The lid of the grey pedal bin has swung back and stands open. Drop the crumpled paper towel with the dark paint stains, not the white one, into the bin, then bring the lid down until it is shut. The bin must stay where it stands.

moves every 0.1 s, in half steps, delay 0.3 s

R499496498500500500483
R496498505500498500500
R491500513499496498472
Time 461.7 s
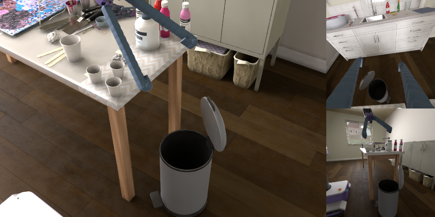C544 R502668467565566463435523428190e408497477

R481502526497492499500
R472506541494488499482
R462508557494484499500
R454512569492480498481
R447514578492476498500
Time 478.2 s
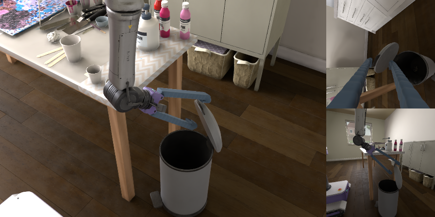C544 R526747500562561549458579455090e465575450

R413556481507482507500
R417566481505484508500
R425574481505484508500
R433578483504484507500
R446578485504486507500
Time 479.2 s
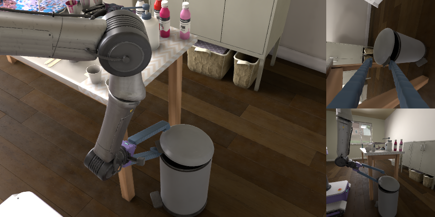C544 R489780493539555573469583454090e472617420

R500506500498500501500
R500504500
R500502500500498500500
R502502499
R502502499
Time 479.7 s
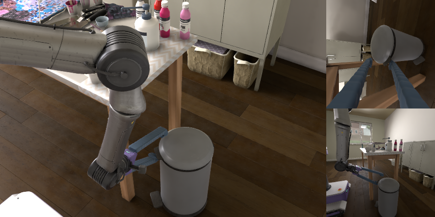C544 R487787492536556575469583453090e471623418

R503502501
R502502499
R500502500
R500504500
R500504500
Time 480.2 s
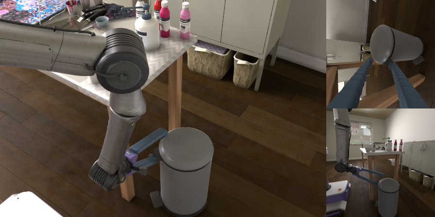C544 R487789492535556575469583453090e471624417

R499504498
R497504499
R497504499
hold
R500500500
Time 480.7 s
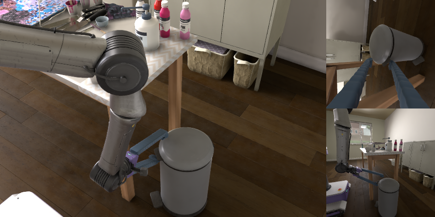C544 R488790492535556575469583453090e471625417

R500498500
hold
R499496498
R494496494
R490494487
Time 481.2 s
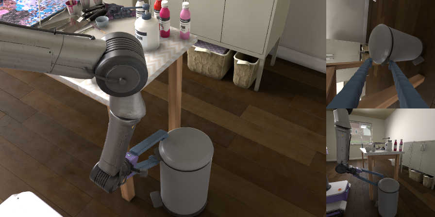C544 R487792492535556575469583453090e470626417

R481490477500502500500
R472484466
R464472457500504500500
R460464452501504502500
R464458454501504502500
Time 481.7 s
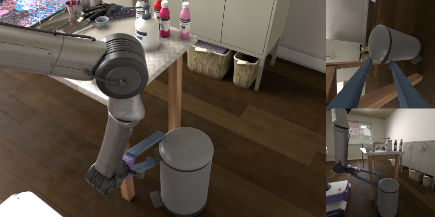C544 R484790489536556575469583453090e471626415

R469456462502502499500
R477464474502502499500
R485476483
R495488492
hold
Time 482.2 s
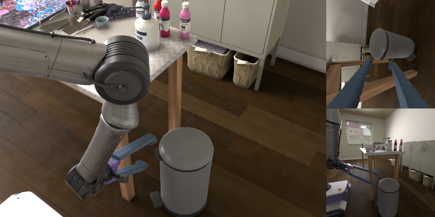C544 R475781477539556573467583454090e473621404

hold
hold
hold
R498496501
hold
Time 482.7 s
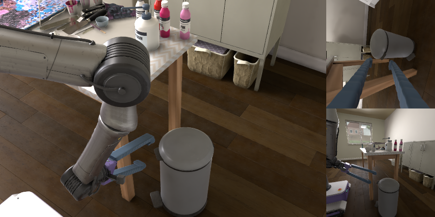C544 R474779476539556573467583455090e474620401

hold
hold
hold
hold
hold
hold
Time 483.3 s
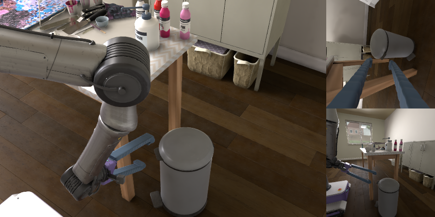C544 R474779476539556573467583455090e474620401

hold
hold
hold
hold
hold
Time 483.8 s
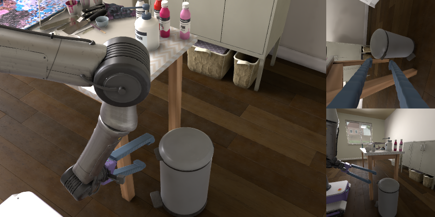C544 R474779476539556573467583455090e474620401

done
